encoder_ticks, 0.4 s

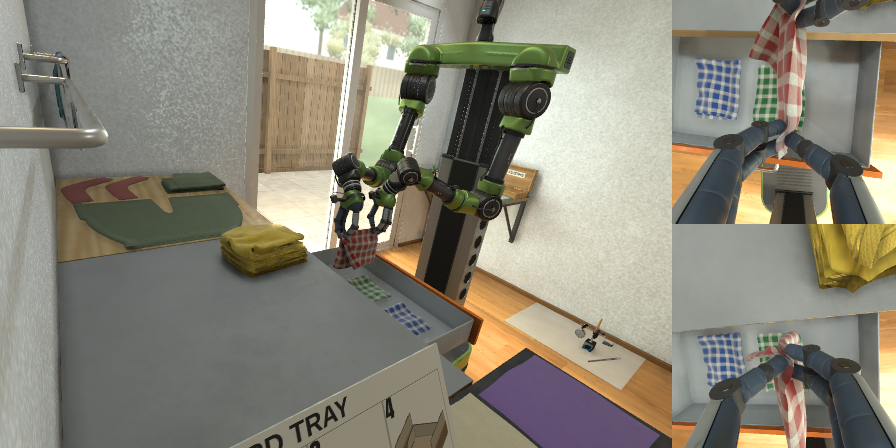R joints -14 18 89 40 -79 108, 613 -6 931, 22 10 -97, -8 -99 -12, 0, tips 0 -5 144, 12 9 146, -12 8 145. L joints -27 0 114 25 -87 110, 473 6 930, 30 10 -95, -8 -99 -13, 0, tips 0 8 144, 12 -7 147, -12 -7 145. Torso joints 678. Base. Camera 1382 752 1382, -64 -67 -36, -75 65 12
1884,2253,3060,2507,1145,3273,0,0,-5,144,12,9,146,-12,8,145,1741,2053,3341,2328,1057,3297,0,0,8,144,12,-7,147,-12,-7,145,678,0,0,2048

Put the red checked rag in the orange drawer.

1911,2223,3035,2568,1196,3207,0,0,23,125,12,-14,134,-12,-14,134,1700,2053,3293,2270,1096,3304,0,0,-20,126,12,20,132,-12,14,134,678,0,0,2048
